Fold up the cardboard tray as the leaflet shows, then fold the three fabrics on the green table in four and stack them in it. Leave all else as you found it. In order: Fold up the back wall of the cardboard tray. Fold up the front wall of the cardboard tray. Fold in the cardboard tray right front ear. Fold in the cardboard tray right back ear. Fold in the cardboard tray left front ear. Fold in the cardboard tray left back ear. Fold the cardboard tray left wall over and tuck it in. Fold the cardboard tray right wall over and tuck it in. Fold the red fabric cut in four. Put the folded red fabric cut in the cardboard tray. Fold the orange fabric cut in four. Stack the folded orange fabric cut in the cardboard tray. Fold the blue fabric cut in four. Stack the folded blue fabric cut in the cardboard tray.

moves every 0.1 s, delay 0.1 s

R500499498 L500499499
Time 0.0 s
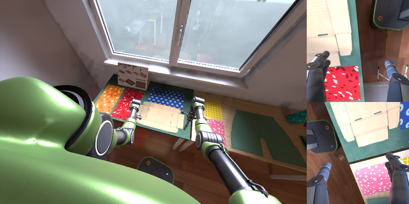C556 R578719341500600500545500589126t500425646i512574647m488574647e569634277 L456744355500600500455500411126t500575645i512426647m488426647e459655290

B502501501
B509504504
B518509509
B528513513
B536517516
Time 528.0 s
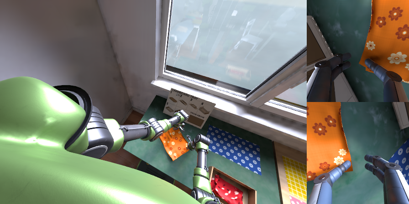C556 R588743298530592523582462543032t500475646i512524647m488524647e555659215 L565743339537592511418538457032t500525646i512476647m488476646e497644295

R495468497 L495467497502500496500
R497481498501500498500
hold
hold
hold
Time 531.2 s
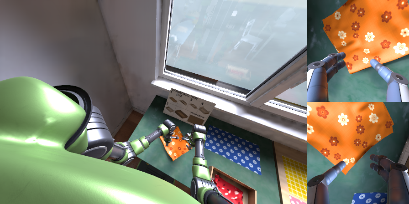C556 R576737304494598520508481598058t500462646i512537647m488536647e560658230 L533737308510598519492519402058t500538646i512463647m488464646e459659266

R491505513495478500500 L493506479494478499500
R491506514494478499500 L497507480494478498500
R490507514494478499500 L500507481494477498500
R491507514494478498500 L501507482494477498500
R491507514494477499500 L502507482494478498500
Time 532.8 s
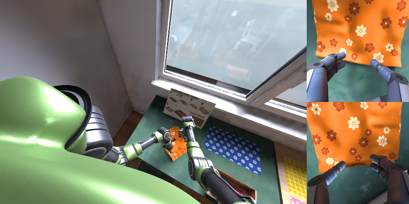C556 R570742314490600500454495589058t500462646i512537647m488536647e560652250 L532742294506600508546505411058t500538646i512463647m488464646e451659261

R500500499
L500500499
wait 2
R499506499 L501506500
R499513499499500499500 L502513501499500499500
R499517499498500499500 L502517501498500499500
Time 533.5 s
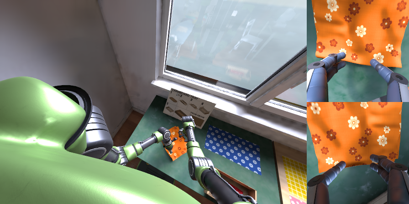C556 R570743314490600500454495589058t500462646i512537647m488536647e560652252 L532743294506599508546505411058t500538646i512463647m488464646e452659262

R499515500497500499500 L501516501497500499500
R500512500498500499500 L500513500498500499500
R500510499 L500510499
R500508498 L500508499
R499505499 L500506499
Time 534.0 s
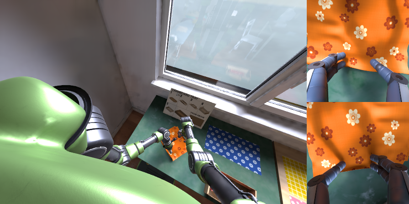C556 R570750314492600497454499589058t500462646i512537647m488537647e560649257 L532749294507600505546501411058t500538646i512463647m488463646e455659263

hold
Rm500501500
R500504498 Lt500501500
R500504498t500501500 Lm500500501
hold
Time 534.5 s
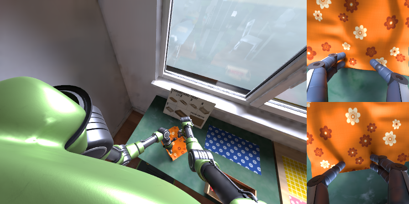C556 R570750315492600497454499589058t500461645i512537647m488536646e560648259 L533750295507600505546501411058t500538645i512463647m488463646e455659264

Rm500502501 Lt500501500m500500501
Rt500505500i500495500m500496501 Lt500495501i500505500m500505501
hold
Rm500495500 Lt500495500i500505500
Rt500505500i500494499m500495500 Lt500495500i500505500m500505500
Rt500505500i500494499 Lt500495500i500505500m500505500
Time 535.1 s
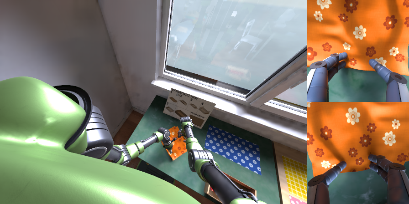C556 R570750315492600497454499589051t500465645i512531647m488534646e560648259 L533750295507600505546501411050t500534645i512469647m488465646e455659264

Rm500495501 Lt500495500i500505500
Rt500505500i500495500 Lt500495500i500505500m500505500
Ri500496500 Lt500495500i500505500m500505500
Rt500505500i500496500m500495500 Lt500495500i500505500
Ri500496500 Lt500495500i500505500m500500501
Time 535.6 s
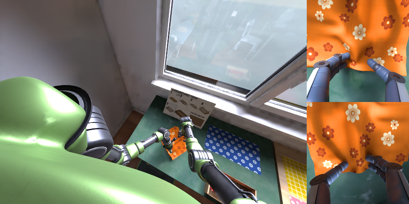C556 R570750315492600498454498589042t500469645i512525646m488532647e560649259 L533750295508600505546501411042t500530645i512475647m488468646e455659264

Rt500504500i500496500m500495500 Lt500495500i500505500m500499500
Rt500504500i500496500m500495500 Lt500495500i500506500
Rt500504500i500496500 Lt500495500i500506500
Rt500504500i500496500m500496500 Li500506500
Rt500504500i500496500m500496500 Lt500495500i500506499
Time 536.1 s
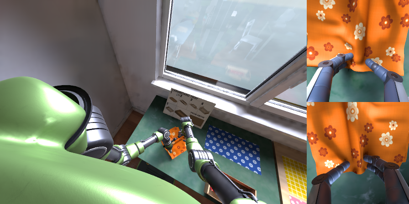C556 R570750315492600497454498589034t500473645i512520646m488528646e560649259 L533750295508600505546501411034t500525645i512483647m488467646e455659264

Ri500496500 Li500506499
Rt500504500i500496500m500496500 Lt500496501i500505500
Ri500496501m500496501 Lt500496500i500505500
Rt500504501i500496501 Lt500496500i500504500
Ri500495500m500497501 Lt500501500i500505500
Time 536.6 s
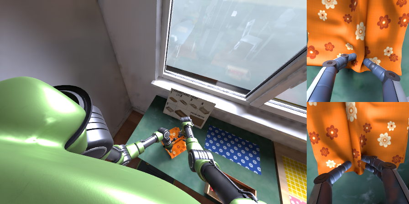C556 R570750315492600498454498589026t500477645i512515647m488524646e560648259 L533750295508600505546501411026t500521645i512489647m488467646e455659264

Rt500504501i500494500m500496501 Li500505500
Rt500505500i500494499m500495500 Li500505500
Rt500505500i500494500m500495500 Li500506500
Rt500505500i500494500m500495500 Li500506500
Rt500505500i500494500m500496500 Li500507500
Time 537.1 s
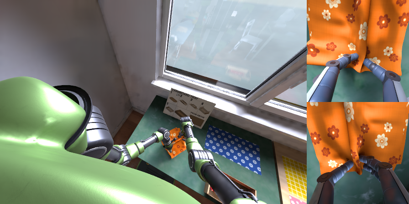C556 R570750315492600497454499589015t500482645i512509647m488518646e560648259 L533750295508600505546501411024t500521645i512494648m488468646e455659264

Rt500499500i500494499m500496500 Lt500495499i500506497m500504500
Ri500493499m500496500 Lt500483494i500514492m500513498
Rt500498500i500493499m500496500 Lt500473488i500521487m500522495
Ri500497499m500496500 Lt500474487i500520488m500522494
Ri500500499 Lt500477488i500521489m500517495
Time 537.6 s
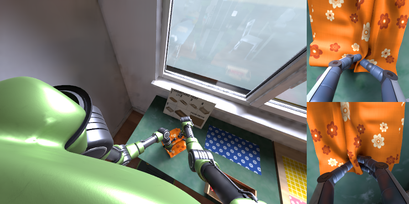C556 R570750315492600497454498589010t500482645i512504647m488513646e560648259 L533750295507600506546501411003t500512642i512500645m488485642e455659264

Rm500496500 Lt500477488
Li500522488
Lt500477488
Rm500497501
Rm500497501
Rm500496501 Lm500508498
Rt500505499i500496499m500497499
Rt500516493i500488494m500489494
Rt500526487i500480489m500482490 Lm500509497
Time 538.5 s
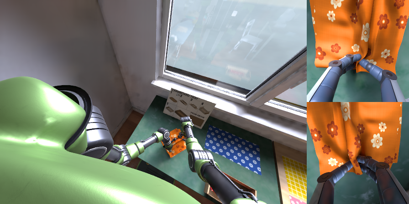C556 R570750315492600498454498589006t500483645i512504646m488507646e560649259 L533750295508600506546501411002t500512642i512500645m488487642e455659264

Rt500526486i500479488m500481490
hold
hold
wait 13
R500497498501499500500 L499497498501500501500
R500492498502499501500 L499491498502500501500
